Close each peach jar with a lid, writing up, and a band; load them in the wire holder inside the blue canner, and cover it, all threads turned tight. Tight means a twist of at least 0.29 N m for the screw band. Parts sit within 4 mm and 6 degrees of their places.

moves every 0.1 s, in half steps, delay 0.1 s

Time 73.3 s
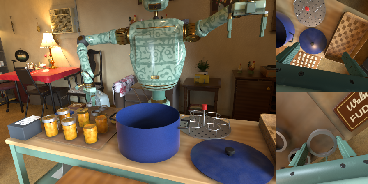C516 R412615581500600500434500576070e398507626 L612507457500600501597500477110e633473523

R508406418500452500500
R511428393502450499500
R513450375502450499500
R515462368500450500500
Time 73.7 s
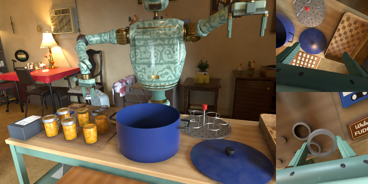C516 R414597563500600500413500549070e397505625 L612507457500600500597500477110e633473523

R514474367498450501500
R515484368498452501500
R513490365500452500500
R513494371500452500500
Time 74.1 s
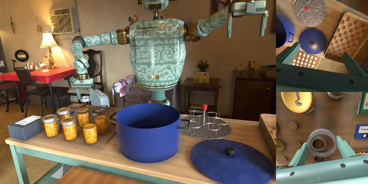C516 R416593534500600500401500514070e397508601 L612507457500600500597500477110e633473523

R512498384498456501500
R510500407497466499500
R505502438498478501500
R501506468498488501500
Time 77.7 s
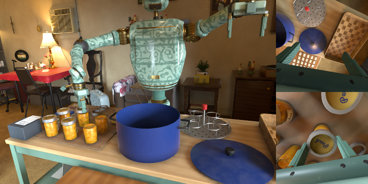C516 R418600509499600500458500591070e407514573 L612507457500600500597501477110e633473523

R502510499499620498500e504490492
R502510499499620498500
R502510499497620499500
R502510499497618499500
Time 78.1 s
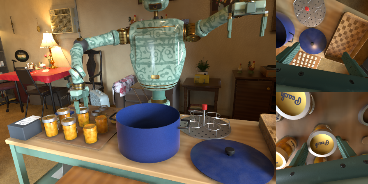C516 R417600509500600501543500591070e408512572 L612507457500600500597501477110e633473523

R502510499497618499500e503490490
R502510499497620499500
R504510499500620500500
R504510499500618500500
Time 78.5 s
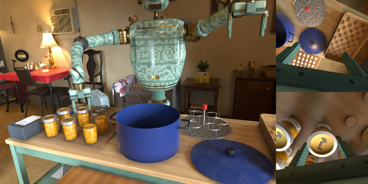C516 R418600509500600500597500526070e408509571 L612507457500600500597501477110e633474523

R502510499499618498500
R502510499499618498500e507488489
R504510499499620498500e505494492
R504510499499618498500e502502499
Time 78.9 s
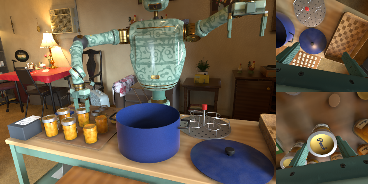C516 R417601509500600500583500444070e409507569 L612507457500600500597501477110e633473523

R502510499499620498500
R500510500499620498500e500506500
R500508500499616498500e500506500
R502506499499598498500
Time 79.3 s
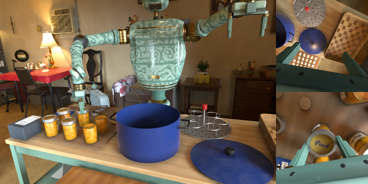C516 R418601509500600500511500401070e409507569 L612507457500600500597501477110e633473523

R502502499499572498500
R502502499497542499500
hold
hold
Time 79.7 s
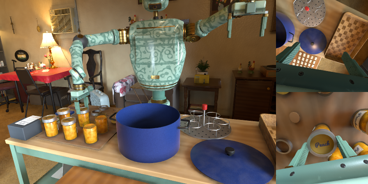C516 R418601509500600500468500405070e409506568 L612507457500600501597501477110e633473523

hold
R500502500500502500516
hold
hold
hold
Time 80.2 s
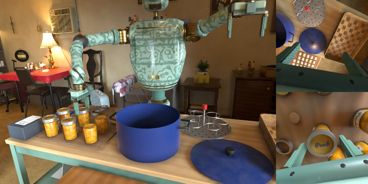C516 R418601509500600501467501406086e409506568 L612507457500600501597501477110e633473523

R503482501497494499500
R505456502498486501500
R526442512500464500494
R559448527500430500500
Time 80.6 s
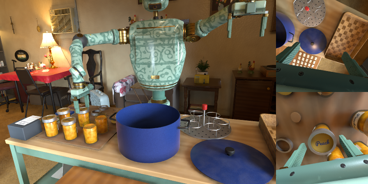C516 R418597509500600499471499404086e408504570 L612507457500600501597501477110e633473523

R587464538500406500500
R600480544501398502500e499486503
R607492545501394502500
R607498545502394499500
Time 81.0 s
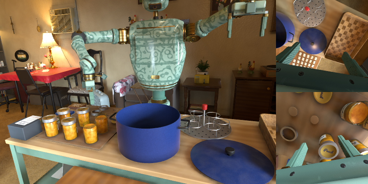C516 R434589516500600499532499405080e406500573 L612507457500600501597501477110e633473523

R607506547502394499500
R606516548502396499500
R600532546500394500500
R591552538500394500500
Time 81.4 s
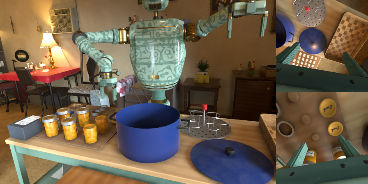C516 R457590526500600500589500455080e409501568 L612507457500600501597500477110e633473523

R571568531500404500500
R547578523500412500500e534550466
R525568514500430500500
R508546505500454500500
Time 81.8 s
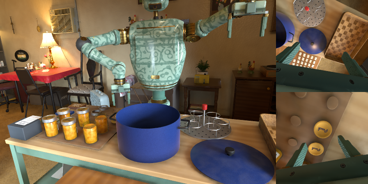C516 R472604533500600500596500526080e417511560 L612507457500600501597501477110e633473523

R501526502500474500500
R501512502
R500502500
hold
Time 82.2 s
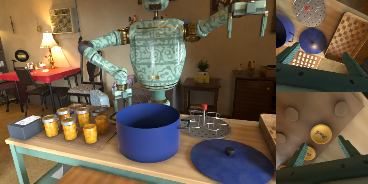C516 R473611533500600500588500548080e419516558 L612507457500600500597500477110e633473523

hold
hold
R494520507
R491538510
R493542509
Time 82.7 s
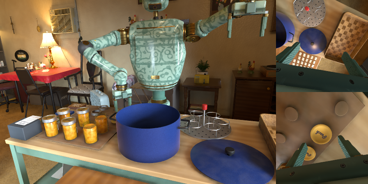C516 R473612534500600500588500548080e419517558 L612507457500600501597501477110e633473523

R497534503
R500524500
R500516500
R501508502
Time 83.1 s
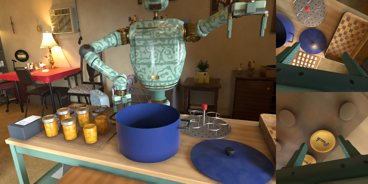C516 R472620534500600500588500548080e420522559 L612507457500600501597501477110e633474523

R501504502500500500475
hold
hold
hold
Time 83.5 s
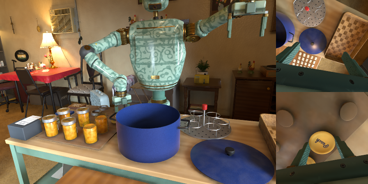C516 R472621535500600500588500548064e420522559 L612507457500600501597501477110e633473523

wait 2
R499476498500490500500
R497450493500474500500
R490428467500444500500
R480420441500416500500
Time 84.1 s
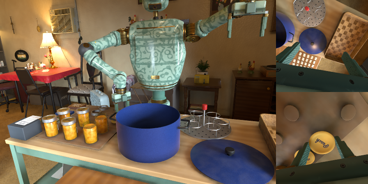C516 R471614533500600500580500559064e419519559 L612507457500600501597501477110e633474523

R472424419500400500500
R467434406500396500500
R465442400498394501500
R464448398498396501500
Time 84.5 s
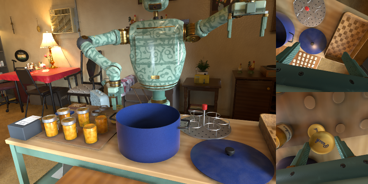C516 R465599515501600500521499598064e418508557 L612507457500600500597500477110e633473523

R467458412499408503500
R474464424498422501500
R480478448498446501500
R489490470498466501500
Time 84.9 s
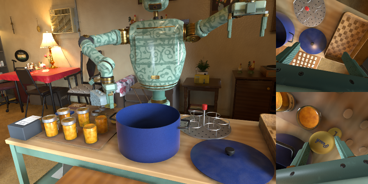C516 R459590497501600500459500591064e422508553 L612507457500600501597500477110e633474523

R495502487498484501500
R499508496
hold
R501502502
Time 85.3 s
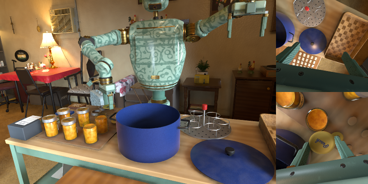C516 R458591494500600500450500587064e424509552 L612507457500600501597501477110e633474523

hold
hold
R476504488
R454508475
R448516470
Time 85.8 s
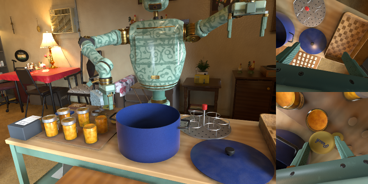C516 R457592493500600500450500586064e424510552 L612507457500600500597501477110e633473523

R454524475
R471526485
R487520494
R497516499
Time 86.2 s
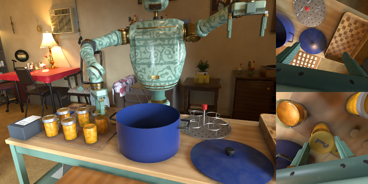C516 R448596488501600500450500587064e425514551 L612507457500600501597500477110e633474523

R501512502
R501506502
Re503494497
hold
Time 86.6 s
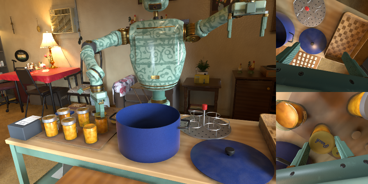C516 R447599487500600500450501587064e426516551 L612507457500600501597501477110e633473523

hold
R501500502501502502516
hold
R500500500500500500500
